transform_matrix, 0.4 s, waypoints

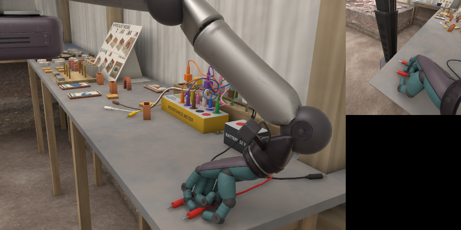R 298 -395 -1, -49 -11 -87, -23 97 0, 9, tips 17 30 106, 17 65 108, 7 43 74, -10 40 66, -21 39 60. Base. Camera 28 -824 352, 43 85 -31, 89 -45 1
matrix: -0.845 -0.226 -0.485 0.298 -0.197 0.974 -0.109 -0.395 0.497 0.003 -0.868 -0.001; gripper: 0.009; thumb: 0.017 0.030 0.106; index: 0.017 0.065 0.108; middle: 0.007 0.043 0.074; ring: -0.010 0.040 0.066; little: -0.021 0.039 0.060
base: 0.000 0.000 0.000

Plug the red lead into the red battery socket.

matrix: -0.845 -0.226 -0.484 0.297 -0.197 0.974 -0.110 -0.396 0.497 0.002 -0.868 -0.006; gripper: 0.010; thumb: 0.017 0.029 0.106
